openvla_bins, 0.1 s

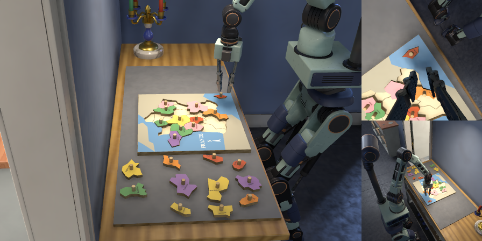R 171 -133 1557, -3 83 55, 96 17 -21, 25. Base. Camera 1650, 3 -83 -55

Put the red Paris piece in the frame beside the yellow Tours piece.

128 128 128 128 128 128 45 128 138 128
